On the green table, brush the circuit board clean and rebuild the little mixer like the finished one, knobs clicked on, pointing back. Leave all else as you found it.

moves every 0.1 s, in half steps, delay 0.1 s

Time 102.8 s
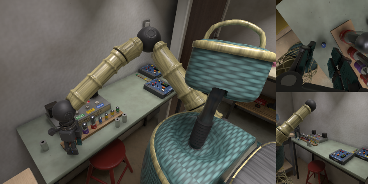C536 R432672376500600500505500600042e515562445

R499524498500516500500
R499528498500516500500
R501530497500510500500
R502528499500504500500
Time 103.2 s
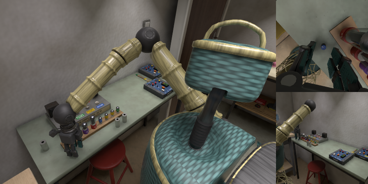C536 R432677375500600500516500599042e514563443

R500516500500502500500
hold
R500500500
R500500500500500500470
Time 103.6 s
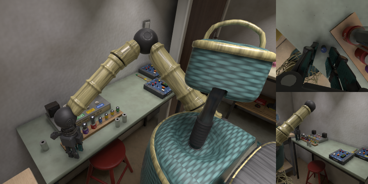C536 R432681375500600500518500598030e512564443

hold
hold
hold
hold
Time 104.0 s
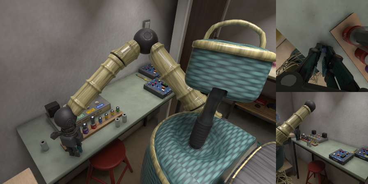C536 R432681375500600500518500598012e512564443

hold
R503472501
R507442506500502500500
R521424524500510500500
R536426544500516500500e569456519
